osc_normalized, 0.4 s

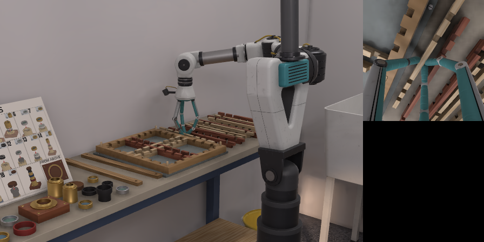R 611 -243 24, 0 0 -100, -4 -100 0, 7, tips 0 -14 199, 5 6 198, -6 6 197. Base. Camera -865 1458 689, 64 -72 -26, -75 -66 0

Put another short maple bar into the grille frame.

[-0.002, 0.003, 0.156, 0.000, 0.000, 0.000, 1.00, 0.000, 0.000, 0.000, -0.015, 0.008, -0.003, 0.024, 0.002, -0.013, 0.000, 0.000, 0.000]
